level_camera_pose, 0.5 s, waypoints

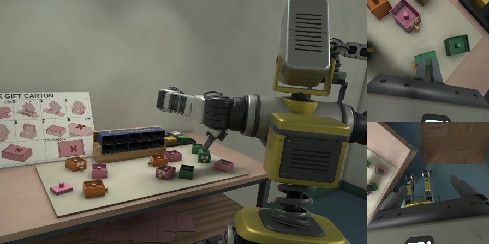R 561 148 1147, 0 100 0, 100 0 -7, 110. L 137 417 1282, -41 89 20, 45 0 89, 12. Base. Camera 490, 2 23 97, 100 -9 0
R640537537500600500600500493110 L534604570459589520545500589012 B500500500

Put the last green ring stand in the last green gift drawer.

L534611570459589520545500589000
